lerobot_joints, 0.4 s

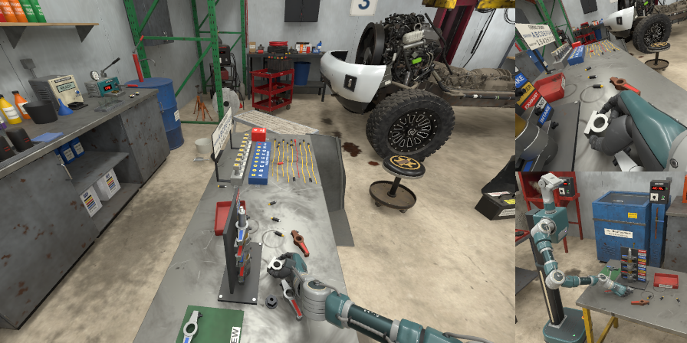R joints 40 39 -77 87 -14 -34 144, 614 -66 818, 39 65 -65, 86 -51 1, 27, tips 15 18 124, 15 76 125, 6 43 74, -10 40 66, -22 39 59. Torso joints 767. Base. Camera 143 -4 1509, 84 0 -55, 0 -100 0
{"j1.pos": 40.2, "j2.pos": 39.0, "j3.pos": -77.1, "j4.pos": 86.9, "j5.pos": -13.9, "j6.pos": -33.9, "j7.pos": 144.4, "grip.pos": 28, "thumb_x.pos": 14.9, "thumb_y.pos": 18.2, "thumb_z.pos": 123.9, "index_x.pos": 15.2, "index_y.pos": 76.0, "index_z.pos": 125.1, "middle_x.pos": 6.5, "middle_y.pos": 43.4, "middle_z.pos": 73.7, "ring_x.pos": -10.1, "ring_y.pos": 40.2, "ring_z.pos": 65.8, "little_x.pos": -21.8, "little_y.pos": 38.5, "little_z.pos": 59.3, "t1.pos": 767.0, "forward.pos": 0.0, "left.pos": 0.0, "turn_left.pos": 0.0}

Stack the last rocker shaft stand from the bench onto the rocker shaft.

{"j1.pos": 40.2, "j2.pos": 39.0, "j3.pos": -77.1, "j4.pos": 86.9, "j5.pos": -13.9, "j6.pos": -33.9, "j7.pos": 144.4, "grip.pos": 20, "thumb_x.pos": 15.0, "thumb_y.pos": 23.1, "thumb_z.pos": 124.0, "index_x.pos": 15.3, "index_y.pos": 69.8, "index_z.pos": 125.1, "middle_x.pos": 6.5, "middle_y.pos": 43.4, "middle_z.pos": 73.8, "ring_x.pos": -10.2, "ring_y.pos": 39.8, "ring_z.pos": 65.5, "little_x.pos": -21.4, "little_y.pos": 38.6, "little_z.pos": 58.7, "t1.pos": 767.1, "forward.pos": 0.0, "left.pos": 0.0, "turn_left.pos": 0.0}
